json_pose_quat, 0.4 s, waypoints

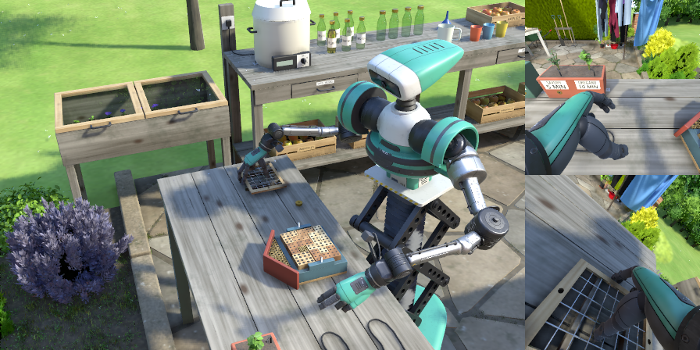R 321 -520 26, 0 1 -100, 96 -29 -1, 96, tips 15 -11 123, 24 103 125, 7 104 125, -10 40 66, -21 40 59. L 606 301 143, 1 -58 -81, -100 -1 -1, 73, tips 15 -2 124, 24 -91 126, 6 -91 125, -10 -40 66, -21 -39 59. Base. Camera 1414 1174 1263, -48 -71 -52, -82 57 -4
{"right": {"position": [0.321, -0.520, 0.026], "rotation": [0.005, -0.804, -0.594, -0.003], "gripper": 0.096, "thumb": [0.015, -0.011, 0.123], "index": [0.024, 0.103, 0.125], "middle": [0.007, 0.104, 0.125], "ring": [-0.010, 0.040, 0.066], "little": [-0.021, 0.040, 0.059]}, "left": {"position": [0.606, 0.301, 0.143], "rotation": [0.212, 0.675, -0.671, 0.220], "gripper": 0.073, "thumb": [0.015, -0.002, 0.124], "index": [0.024, -0.091, 0.126], "middle": [0.006, -0.091, 0.125], "ring": [-0.010, -0.040, 0.066], "little": [-0.021, -0.039, 0.059]}, "base": [0.000, 0.000, 0.000]}

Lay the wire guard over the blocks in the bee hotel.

{"right": {"gripper": 0.084, "thumb": [0.015, -0.003, 0.124], "index": [0.024, 0.099, 0.125], "middle": [0.006, 0.098, 0.125], "ring": [-0.010, 0.041, 0.066], "little": [-0.021, 0.039, 0.059]}, "left": {"ring": [-0.010, -0.040, 0.065], "little": [-0.021, -0.039, 0.060]}}
